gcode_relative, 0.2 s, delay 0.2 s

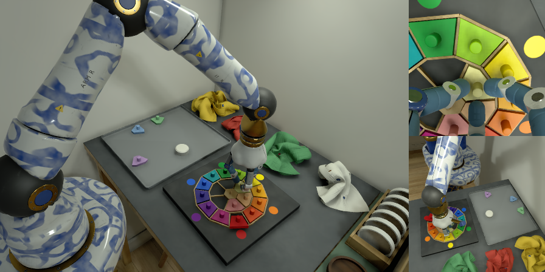R 458 -240 47, 1 0 -100, 12 -99 0, 18, tips 0 -17 146, 15 8 147, -14 8 146. Base. Camera -47 -406 611, 67 40 -62, 55 -83 6

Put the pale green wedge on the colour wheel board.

G91 G1 X10.4 Y38.5 Z7.2 A0.1 B0.1 C11.1 S19.7
